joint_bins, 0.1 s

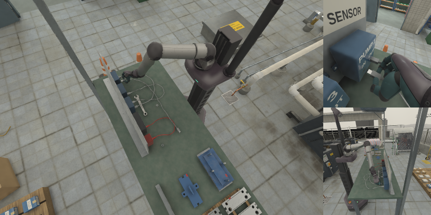R joints 16 77 -19 88 28 -23 53, 558 -339 41, 46 0 -89, 5 -100 3, 4, tips 19 33 107, 18 59 108, 7 45 62, -10 43 55, -22 42 51. Torso joints 891. Base. Camera 732 508 1227, -25 -35 -90, -87 50 5

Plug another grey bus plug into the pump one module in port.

128 128 128 128 128 128 128 0 128 128 128 128 128 128 128 128 128 128 128 128 128 128 128 128 128 128 128
